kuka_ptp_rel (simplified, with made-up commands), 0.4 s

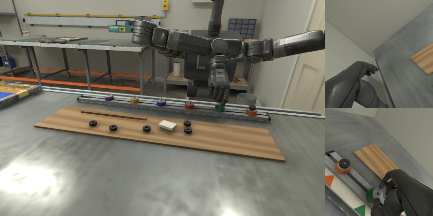R joints 121 16 -99 115 -115 80 -86, 473 41 41, 0 0 -100, 99 17 0, 14, tips 17 26 107, 18 66 108, 6 45 63, -10 43 56, -22 42 51. L joints 137 60 -71 85 87 -105 24, 504 383 333, 0 0 -100, -100 0 0, 96, tips 15 12 123, 21 -106 124, 4 -106 125, -13 -107 122, -28 -104 102. Torso joints 133. Base. Camera 1186 -51 337, -89 -17 -42, -20 98 2

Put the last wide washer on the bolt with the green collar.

R: PTP_REL {A1 -0.99, A2 -0.49, A3 -0.86, A4 0.12, A5 -1.44, A6 -0.25, A7 0.98}
R: GRIP(0.0)
